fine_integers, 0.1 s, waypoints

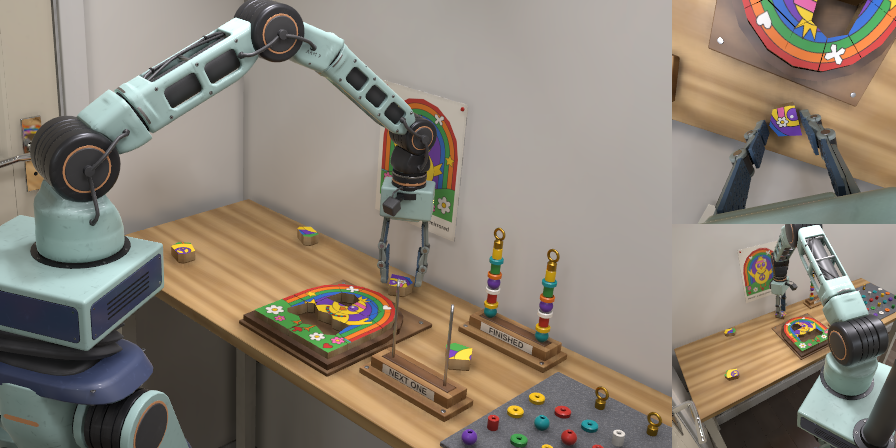R 498 -389 41, 0 0 -100, -17 99 0, 52. Base. Camera -1116 -807 848, 87 30 -39, 34 -94 4
49800,-38936,4069,-2695,31257,1,5169,0,0,0

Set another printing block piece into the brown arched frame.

49800,-38944,4105,-2752,31232,-33,3866,12,-36,-7
